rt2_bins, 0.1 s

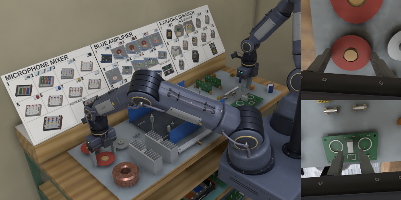R 367 -290 938, 0 0 -100, -1 -100 0, 31. L 523 449 874, 0 0 -100, -1 -100 0, 83. Base. Camera -377 949 1730, 65 -55 -51, -67 -74 -6

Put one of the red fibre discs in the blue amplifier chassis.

0 128 128 128 128 128 128 184 128 128 134 128 128 128 86 128 128 128
